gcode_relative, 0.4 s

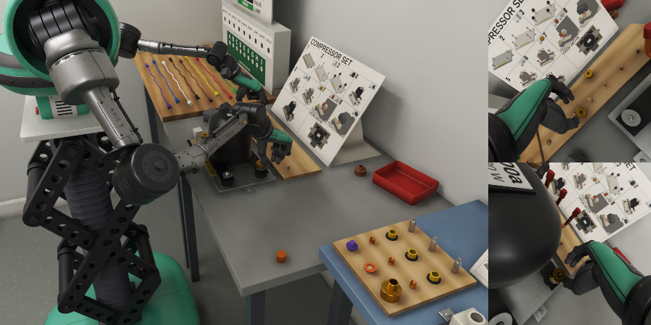R 465 -159 858, 0 0 -100, 90 44 0, 25, tips 12 29 123, 23 69 125, 6 69 125, -10 40 66, -21 39 60. L 523 129 877, 0 0 -100, -96 26 0, 36, tips 15 -21 124, 24 -73 126, 6 -72 125, -10 -40 66, -22 -40 59. Base. Camera 52 -1032 1485, 30 78 -55, 93 -36 -1

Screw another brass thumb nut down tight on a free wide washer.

T1 G91 G1 X-18.0 Y3.7 Z2.1 A-0.2 B0.1 C5.6 S33.4
T1 M100 (thumb) 1.8 -3.1 1.1
